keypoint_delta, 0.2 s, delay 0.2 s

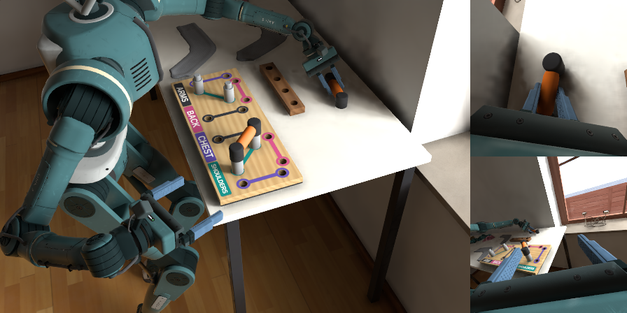R -117 728 646, 74 10 67, 67 5 -74, 110. L 264 954 1298, 47 77 -43, -88 45 -16, 30. Base. Camera 983, -4 69 72, 100 6 0

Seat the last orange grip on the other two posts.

R500500500 L500491500526487505474513495
